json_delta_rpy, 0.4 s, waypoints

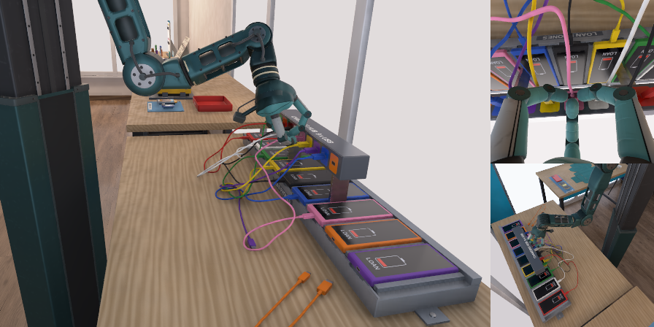R 496 139 150, 45 29 -85, -4 95 31, 7, tips 0 -17 137, 15 9 138, -1 0 128. Base. Camera 630 -717 412, -27 89 -36, 95 30 4

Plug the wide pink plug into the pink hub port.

{"arm": {"position": {"x": 4.4, "y": 3.3, "z": 0.4}, "rotation": {"roll": -0.3, "pitch": -0.7, "yaw": 0.0}, "grip": 0.19, "thumb": {"thumb_x": 0.0, "thumb_y": 0.1, "thumb_z": -0.4}, "index": {"index_x": -1.7, "index_y": -0.8, "index_z": -2.6}, "middle": {"middle_x": -30.6, "middle_y": 17.3, "middle_z": 13.4}}, "base": {"forward": -0.2, "left": 0.0, "turn_left": 0.0}}
